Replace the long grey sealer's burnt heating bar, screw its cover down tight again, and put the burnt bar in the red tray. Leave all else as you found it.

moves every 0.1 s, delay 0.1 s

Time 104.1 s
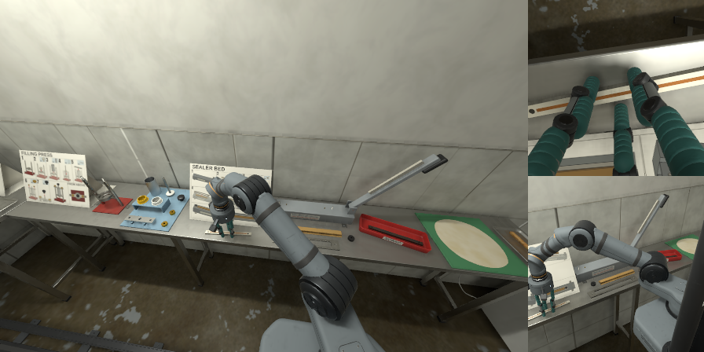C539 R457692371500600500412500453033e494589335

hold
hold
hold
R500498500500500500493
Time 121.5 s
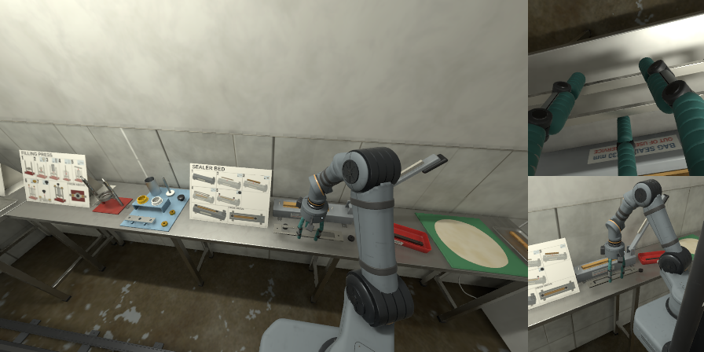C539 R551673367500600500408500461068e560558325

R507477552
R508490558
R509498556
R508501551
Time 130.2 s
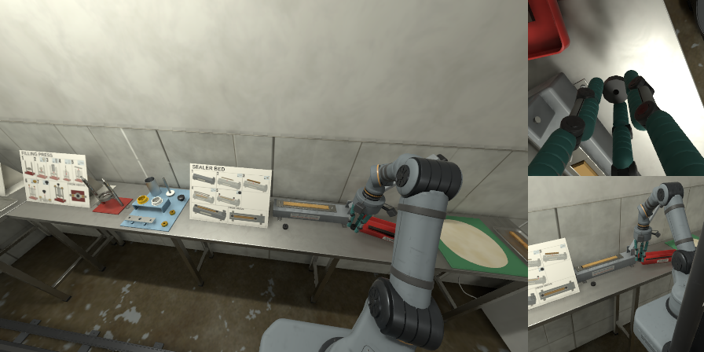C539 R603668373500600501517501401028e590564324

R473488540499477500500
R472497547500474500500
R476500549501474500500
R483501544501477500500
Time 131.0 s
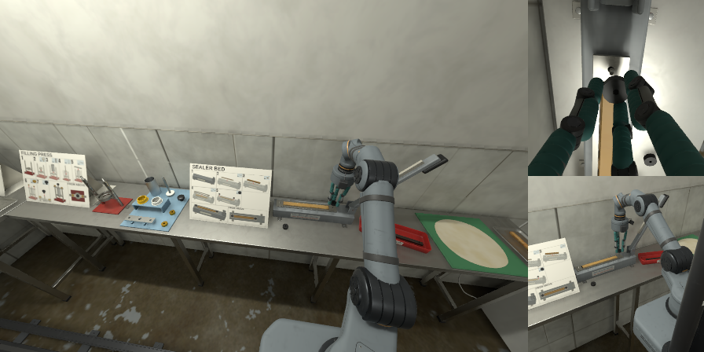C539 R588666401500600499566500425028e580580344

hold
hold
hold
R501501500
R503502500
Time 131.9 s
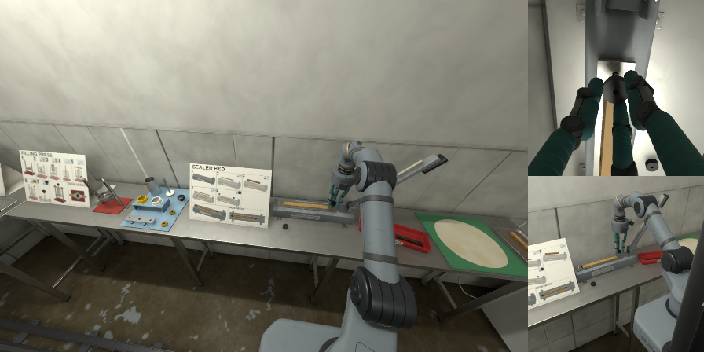C539 R589668402500600500566500425028e581581345

R501505500
R499505500
R499505500
R500505500
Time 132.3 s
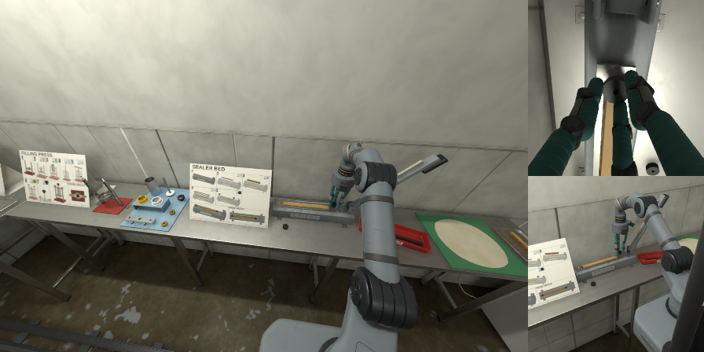C539 R590670402500600500566500425028e581582345

R500505500
R500505500
R500505500
R500505500
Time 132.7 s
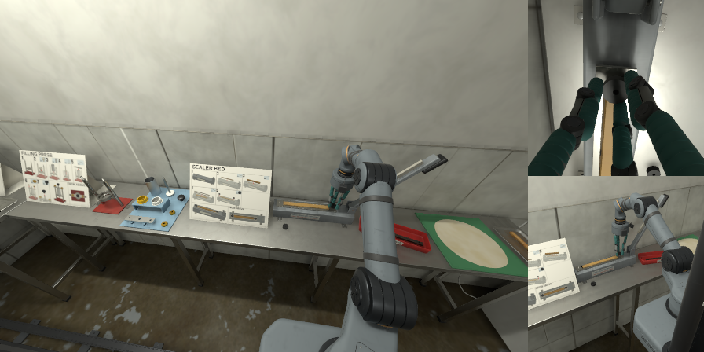C539 R590672402500600500566500425028e581583346

R500504500
hold
hold
R500502500500504500500
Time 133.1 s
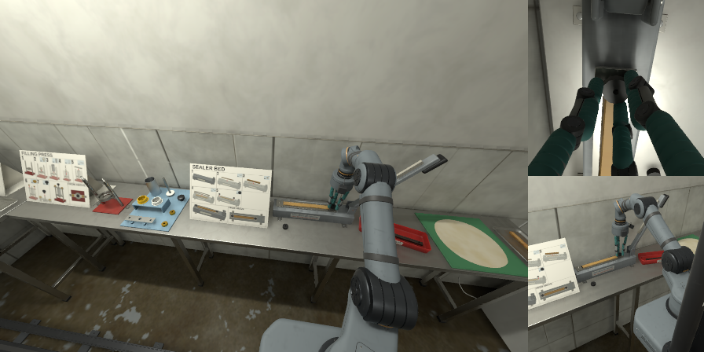C539 R590673402500600500566500425028e581583346

R500502500500511500500
R500502500500530500500
R500502500500549500500
R500502500500558500500
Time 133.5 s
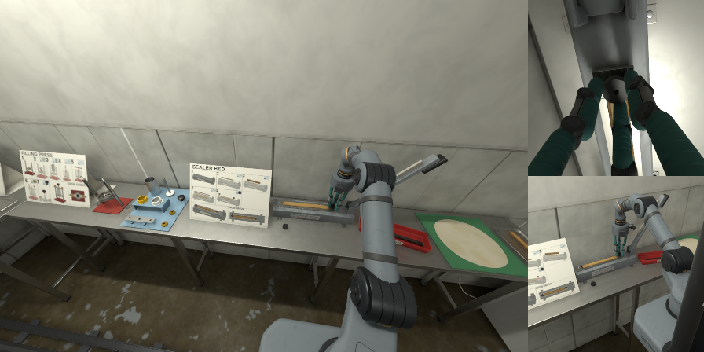C539 R590673402500600500530500405028e581583346

R500503500500560500500
R500503500500561500500
R500503500500561500500
R500503500500561500500
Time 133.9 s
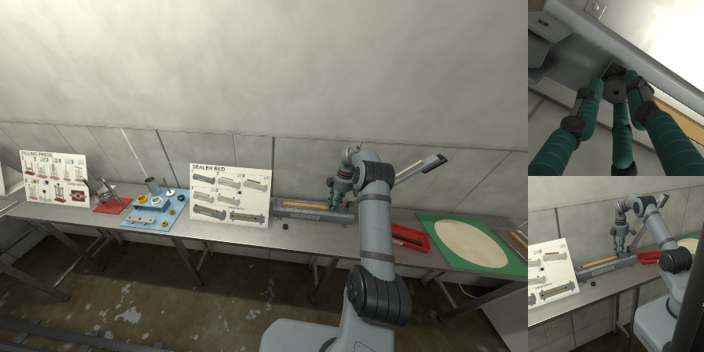C539 R590673402500600501454500411028e580582346

R500503500500560500500
R500503500499560500500
R500503500500561500500
R500503500500561500500
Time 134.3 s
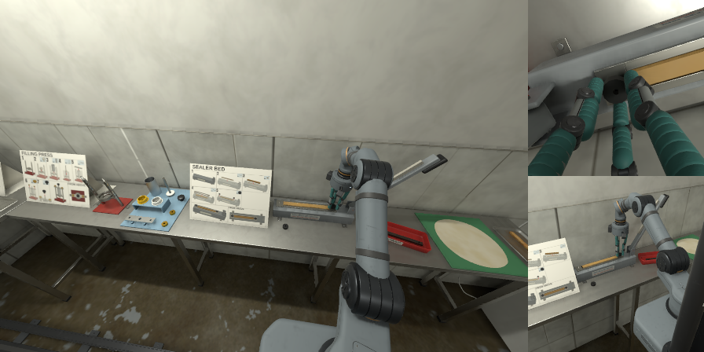C539 R590673402500600501400500491028e579581347

R500503500500560500500
R500503500500560500500
R500503500500561501500
R500503500500561500500
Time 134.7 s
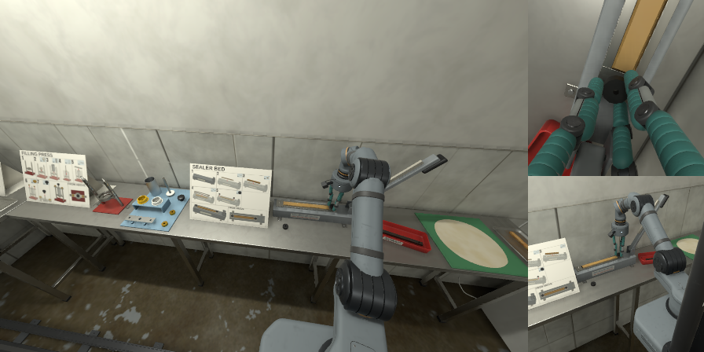C539 R590673402500600500423500563028e577580348

R500503500500560500500e500502501
R500503500500560500500
R500503500500560500500
R500503500500561500500
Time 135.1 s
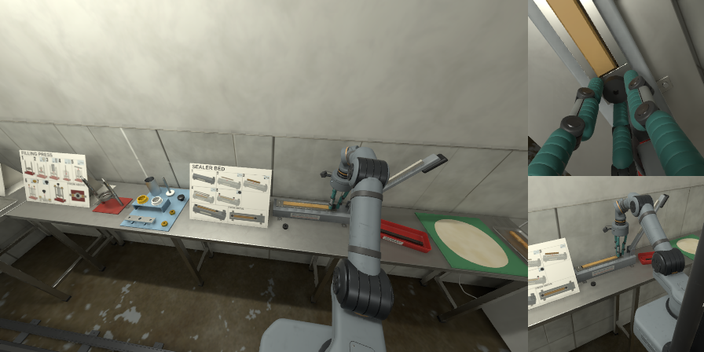C539 R590673402500600500512500599028e576580348

R500503500500561500500
R500503500500560500500
R500503500500560500500
R500503500500561500500
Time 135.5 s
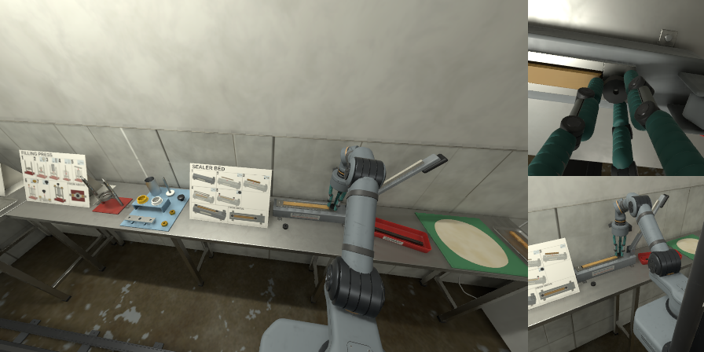C539 R590673402500600500585500553028e574581348

R500503500500561500500
R500503500500561500500
R500503500500557500500
R500503500500536500500
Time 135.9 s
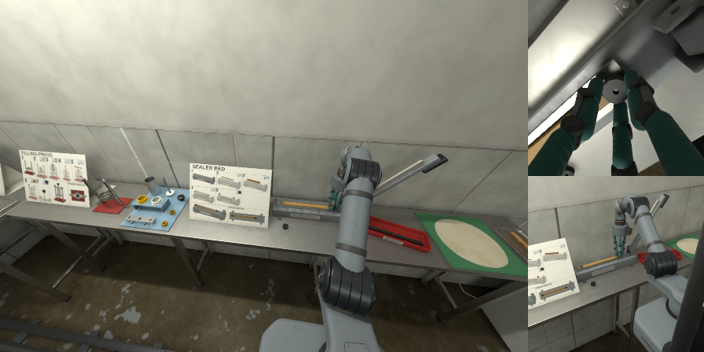C539 R590673402500600500595500469028e572582349

hold
hold
R500503500500501500500
hold
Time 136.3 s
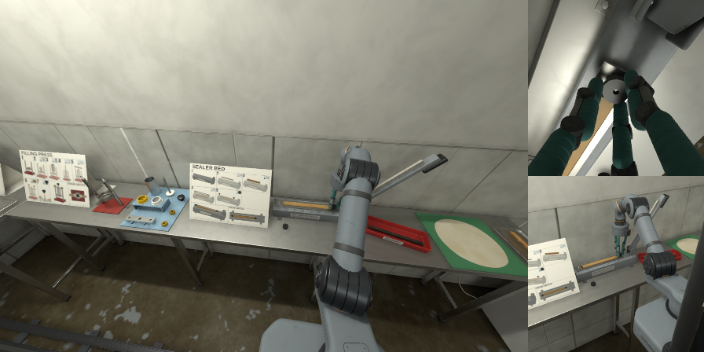C539 R590673402500600500591500459028e572582349

hold
R500500500
hold
hold
hold
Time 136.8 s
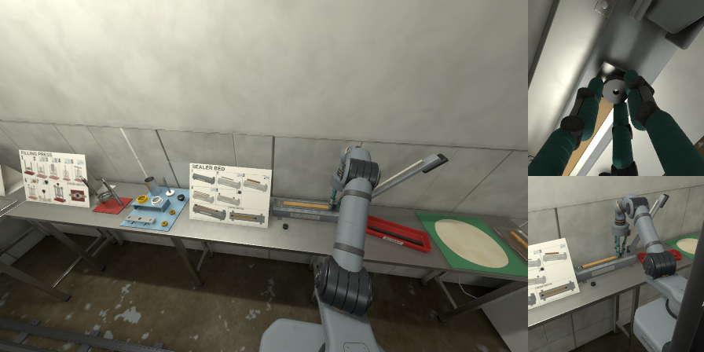C539 R590673402500600500591500458028e572582348

R500502500500496500510
R500502500500489500507
R500502500500470500500
R500501500500451500500
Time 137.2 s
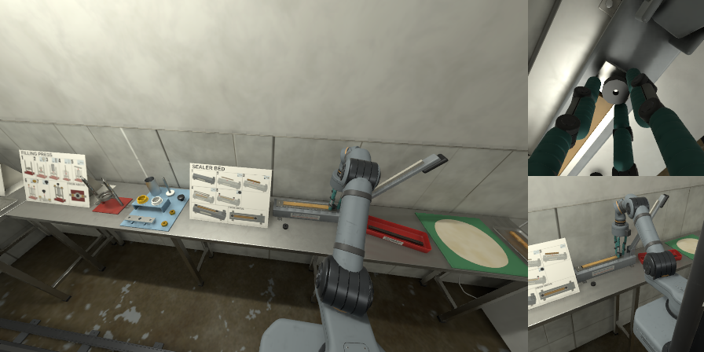C539 R590673402500600500595500470035e572582349

R500500500500442500500
R500499500500440500500
R500499500500440500500
R500500500500440501500
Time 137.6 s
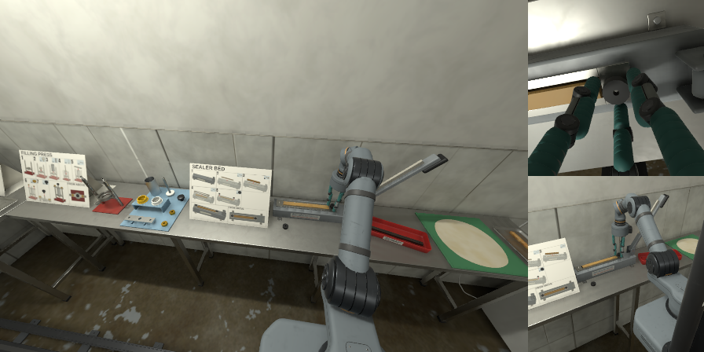C539 R590673402501600500579500562035e574581348

R500500500500441501500
R501500500500440500500
R500500500500440500500
R500500500500440500500
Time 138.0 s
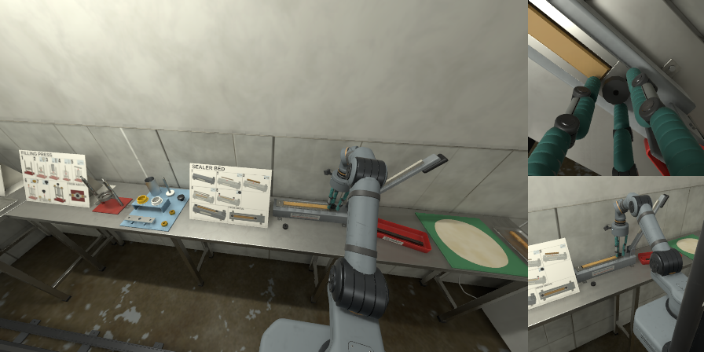C539 R590673402500600500501500600035e576580348

R500500500500441501500
R500500500500441501500
R500500500500440500500
R500500500500440500500
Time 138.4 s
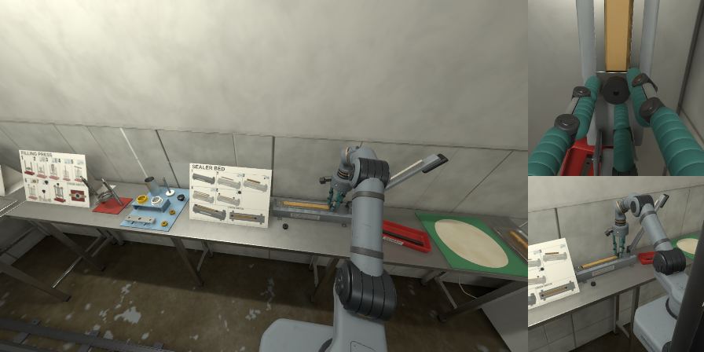C539 R590673402500600500423500564035e577580347

R500500500500441500500
R501500500500441500500
R500499500500440500500
R500499500499440500500
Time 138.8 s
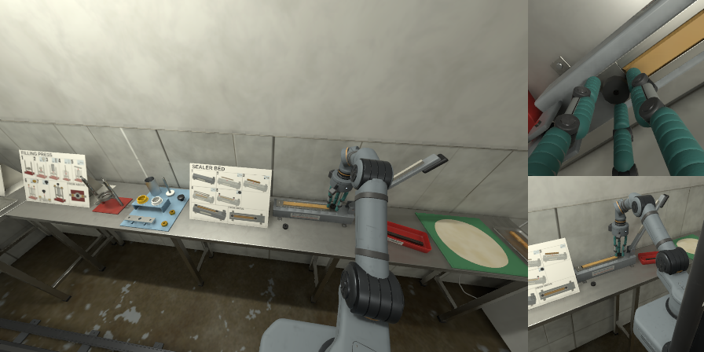C539 R590673402500600501400500492035e579581347

R500500500499440500500
R500501500500441501500
R500500500500440501500
R500499500500440500500
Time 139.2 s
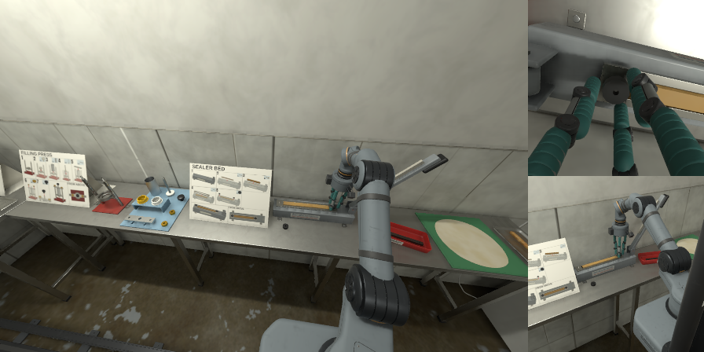C539 R590673402500600500454500411035e580582346

R499500500500440500500
R500500500500440500500
R501500500500441500500
R500500500500445500500
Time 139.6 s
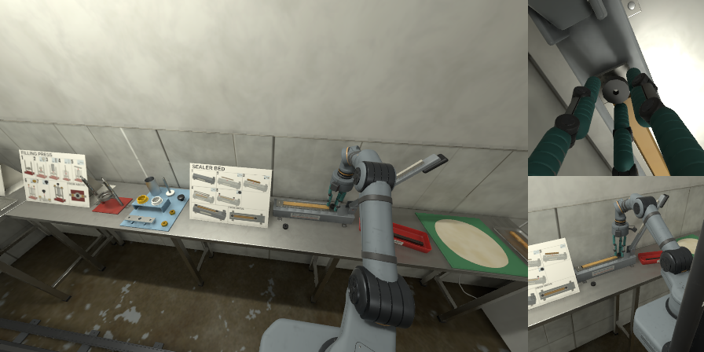C539 R590673402500600500540500408035e581583346

R500500500500465500500
R500500500500487500500
hold
hold
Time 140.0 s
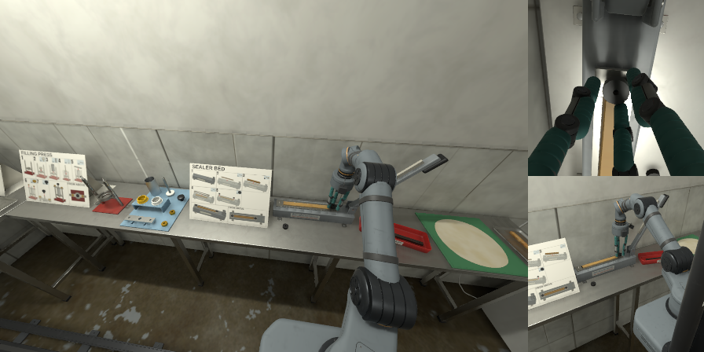C539 R590673402500600500567500425035e581583346

R500500500500504500487
R500500500500512500500
R500500500500531500500
R500500500500549500500
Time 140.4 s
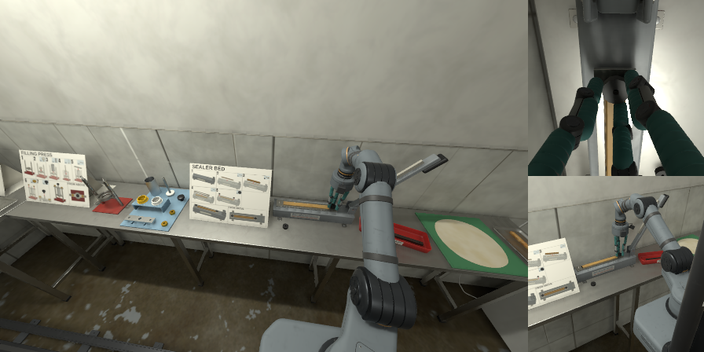C539 R590673402500600500548500412028e581583346

R500500500500558500500
R500500500500560500493
R500500500500560500504
R500500500500559500500e501501500
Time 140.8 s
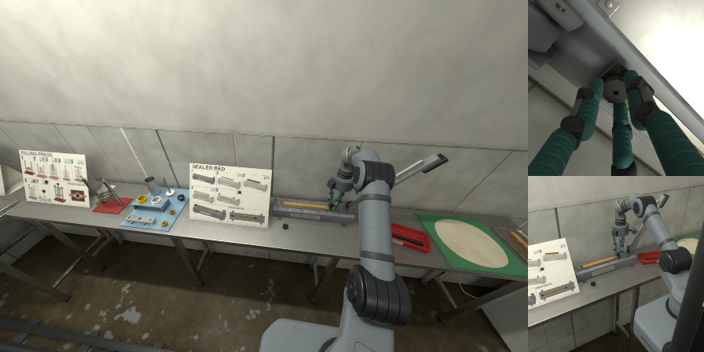C539 R590673402500600500464500407028e580582346

R500500500500560500500
R500500500500560500500
R500500500500560500500
R500500500500560500500
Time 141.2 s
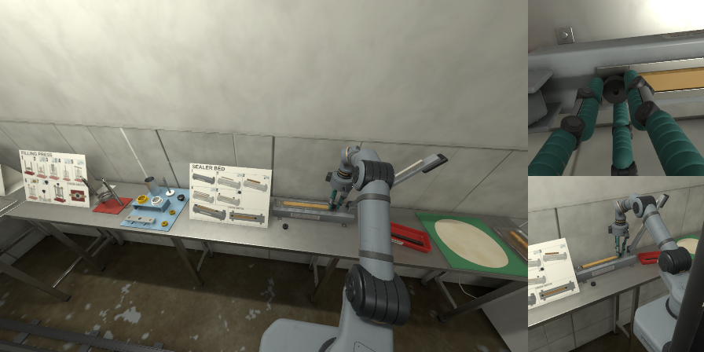C539 R590673402500600500405500470028e580581346

R500500500500560500500
R500500500500559500500
R500500500500559500500
R500500500500560500500
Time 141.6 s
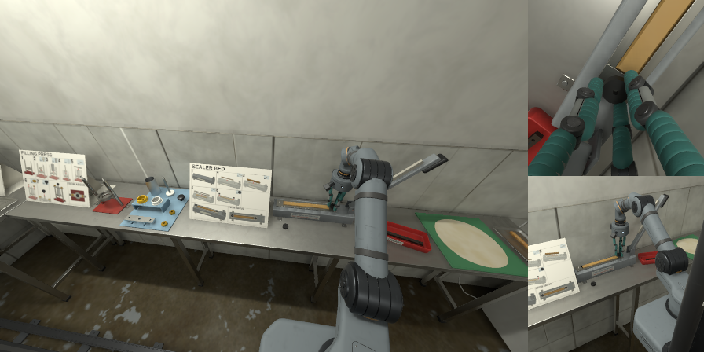C539 R590673402500600500416500555028e578580347

R500500500500560500500
R500500500500560500500
R500500500500560500500
R500500500500559500500
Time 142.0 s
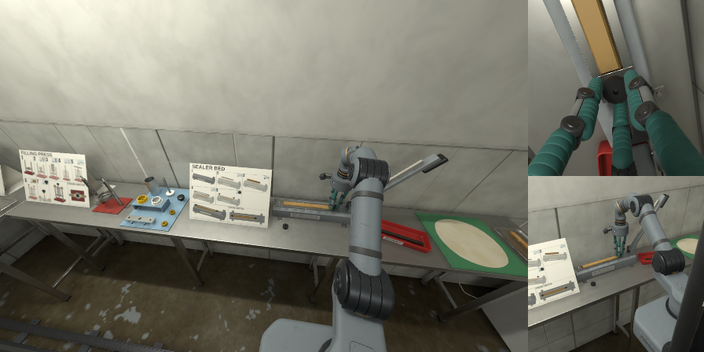C539 R590673402500600500480500598028e577580347

R500500500500559500500
R500500500500560500500
R500500500500560500500
R500500500500560500500
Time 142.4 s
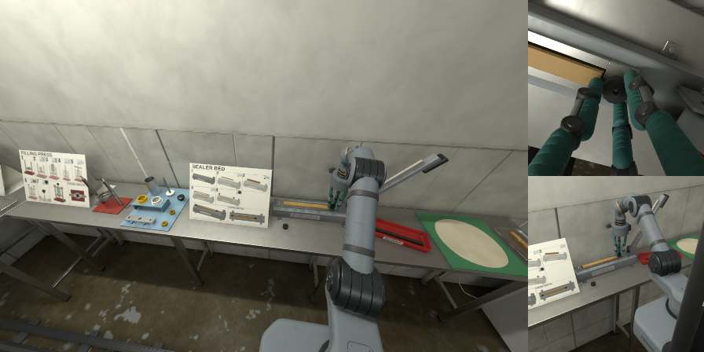C539 R590673402500600500571500570028e574581348

R500500500500560500500
R500500500500560500500
R500500500500560500500
R500500500500556500500
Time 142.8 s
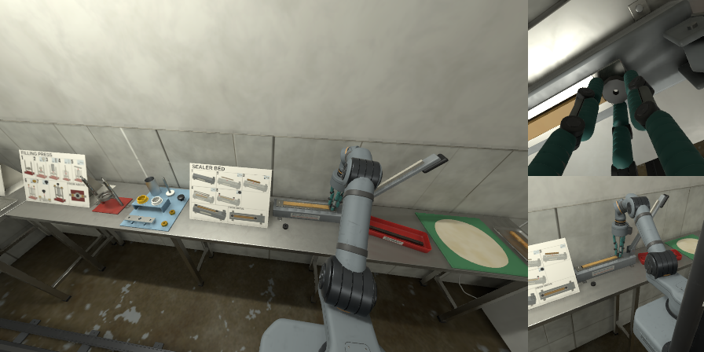C539 R590673402500600500599500488028e572582348

R500500500500535500500
R500500500500512500500
hold
hold
